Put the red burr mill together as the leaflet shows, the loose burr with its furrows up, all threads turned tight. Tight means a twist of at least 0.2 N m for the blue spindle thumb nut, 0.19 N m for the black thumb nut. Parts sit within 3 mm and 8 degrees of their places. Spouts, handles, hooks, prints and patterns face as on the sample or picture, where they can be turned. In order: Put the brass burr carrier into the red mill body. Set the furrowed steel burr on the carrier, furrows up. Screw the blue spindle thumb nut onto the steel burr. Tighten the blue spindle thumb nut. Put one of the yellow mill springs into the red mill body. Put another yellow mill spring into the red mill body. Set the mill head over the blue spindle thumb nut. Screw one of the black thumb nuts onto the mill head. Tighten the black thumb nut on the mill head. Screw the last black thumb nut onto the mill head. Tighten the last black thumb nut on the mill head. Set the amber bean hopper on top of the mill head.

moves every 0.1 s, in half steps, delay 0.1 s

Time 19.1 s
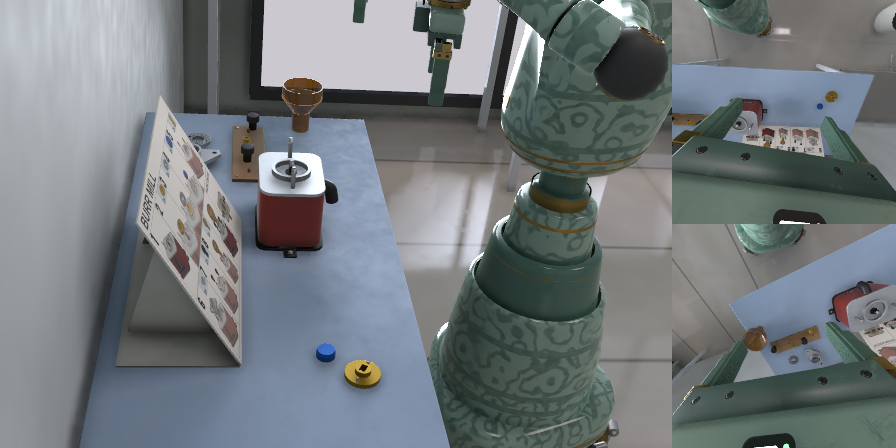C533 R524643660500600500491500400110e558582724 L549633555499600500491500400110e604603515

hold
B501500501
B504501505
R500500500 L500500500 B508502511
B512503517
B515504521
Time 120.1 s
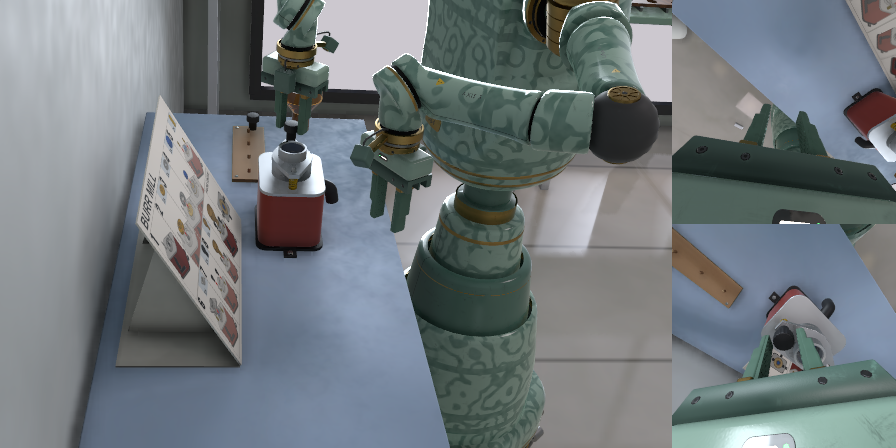C533 R496682608500600500586500448035e487595673 L534677528500600500439500580037e599615495

R502498501500622500500
R502498501500624500500
R503498499500624500500e496524507
R503498499500624500504
R503498499498624499500
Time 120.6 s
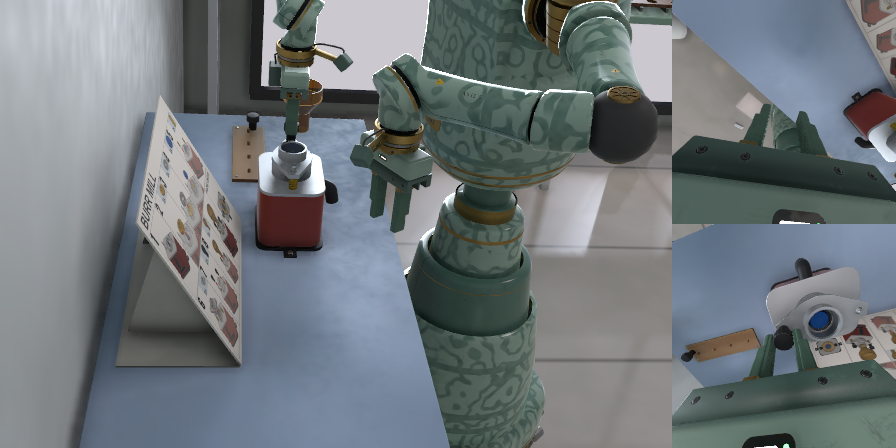C533 R496682608500600500493500400025e486600674 L534677528500600500439500580037e599615495

R503498499498624499500
R501498498500622500500
R501498498497622501500
R502498497497624501500
R502498497497624501500
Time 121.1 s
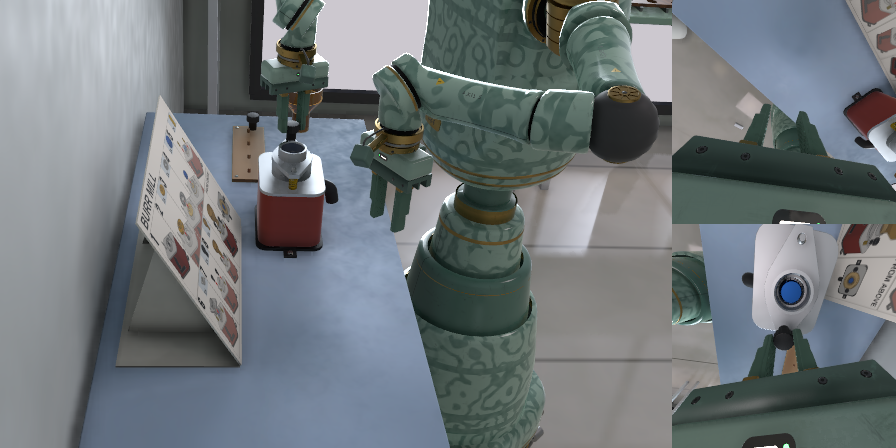C533 R496682609500600501407501463026e486605677 L534677528500600500439500580037e599615495

R501498498497624501500
R499498497499624502500
R499498497499624502500
R499498497499622502500
R499498497499622502500e502538504
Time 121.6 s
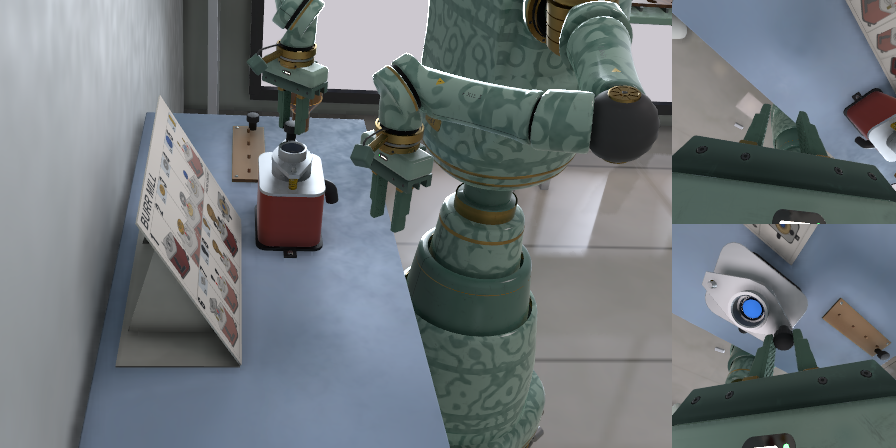C533 R496683609501600500426500568026e486612678 L534677528500600500439500580037e599615495

R499498497499624502500
R499498497499624502500
R498498499499624502500
R498498499499624502500
R498498499499624502500
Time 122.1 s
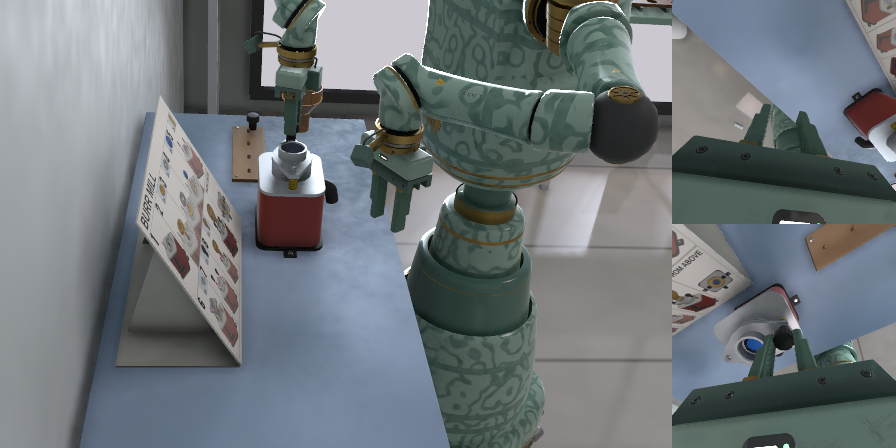C533 R496683608500600500529500596026e486622680 L534677528500600500439500580037e599615495

R498498499500622500500
R498498499500622500500
R498498499500624500500
R500498500500616500510
R500498500499574502509
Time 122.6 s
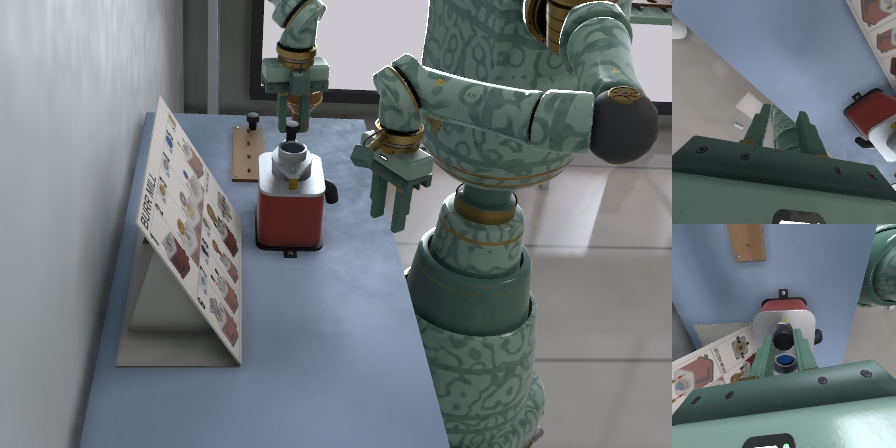C533 R496683608500600501599500516026e488631680 L534677528500600500439500580037e599615495

R502500501500528500500
hold
R502500501500490500500
R500500500500450500500
R500498500500404500500
